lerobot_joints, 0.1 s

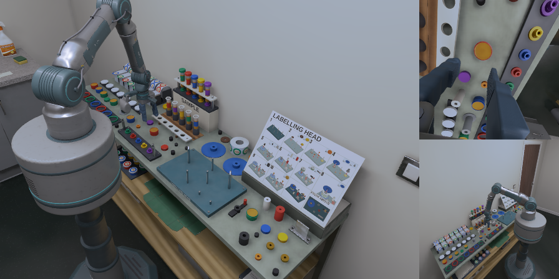R joints -26 61 104 2 15 -62, 490 228 956, -1 0 -100, -100 5 1, 56. Torso joints 470. Base. Camera -286 -1028 1902, 57 56 -60, 71 -70 2
{"j1.pos": -26.2, "j2.pos": 61.2, "j3.pos": 103.7, "j4.pos": 1.5, "j5.pos": 15.3, "j6.pos": -62.4, "grip.pos": 62, "t1.pos": 469.8, "forward.pos": 0.0, "left.pos": 0.0, "turn_left.pos": 0.0}

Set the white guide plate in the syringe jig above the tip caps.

{"j1.pos": -20.6, "j2.pos": 63.2, "j3.pos": 96.6, "j4.pos": 0.0, "j5.pos": 20.2, "j6.pos": -66.5, "grip.pos": 62, "t1.pos": 469.7, "forward.pos": 0.0, "left.pos": -0.2, "turn_left.pos": 0.0}
